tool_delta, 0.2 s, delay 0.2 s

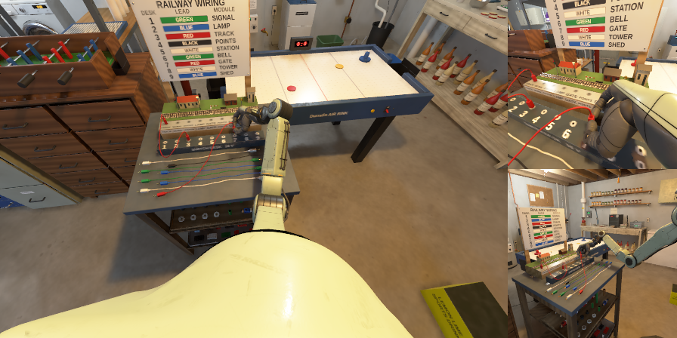R -88 594 638, -59 80 -13, -23 -2 97, 0, tips 23 43 129, 25 69 131, 8 54 75, -13 52 67. Base. Camera 668, 0 81 58, 100 0 0

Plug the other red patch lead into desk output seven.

R495498509500500500501t502509496i502491495m500500500r500500500 B500500500
